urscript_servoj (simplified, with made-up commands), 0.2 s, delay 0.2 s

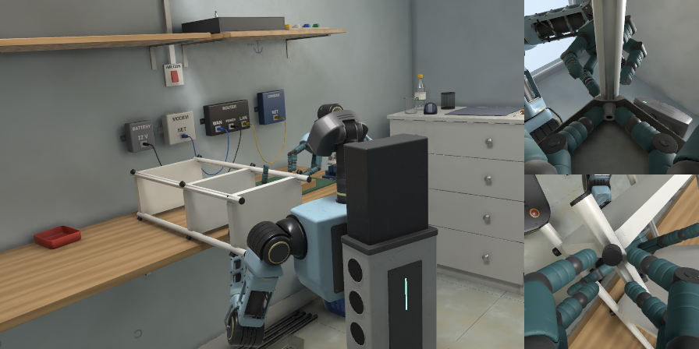R joints 96 31 -43 107 -57 92 -162, 320 -8 987, -10 67 -73, 32 72 61, 26, tips 18 -21 131, 19 21 131, -19 21 131, -19 -21 131. L joints 10 14 -15 129 -39 54 -84, 314 33 960, -21 -70 68, -19 71 68, 112, tips 19 92 115, 19 -92 115, -19 -14 131, -19 10 131. Torso joints 392. Base. Camera -992 760 1346, 87 -43 -23, -45 -89 -8
right: servoj([1.6755, 0.5485, -0.7516, 1.8696, -1.0012, 1.6125, -2.8296])
right: rq_move(195)
right: set_thumb([0.018, -0.021, 0.131])
right: set_index([0.019, 0.021, 0.131])
right: set_middle([-0.019, 0.021, 0.131])
right: set_ring([-0.019, -0.021, 0.131])
left: servoj([0.1733, 0.2440, -0.2703, 2.2565, -0.6863, 0.9484, -1.4602])
left: rq_move(0)
left: set_thumb([0.019, 0.092, 0.115])
left: set_index([0.019, -0.092, 0.115])
left: set_middle([-0.019, -0.014, 0.131])
left: set_ring([-0.019, 0.010, 0.131])
set_torso([0.392])
set_base([0.000, 0.000, 0.0000])

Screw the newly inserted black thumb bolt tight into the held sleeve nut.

right: servoj([1.6781, 0.5480, -0.7547, 1.8657, -0.9965, 1.6146, -2.8173])
right: rq_move(223)
right: set_thumb([0.018, -0.014, 0.131])
right: set_index([0.019, 0.015, 0.131])
right: set_middle([-0.019, 0.014, 0.131])
right: set_ring([-0.019, -0.012, 0.131])
left: set_middle([-0.019, -0.003, 0.127])
left: set_ring([-0.019, -0.003, 0.125])
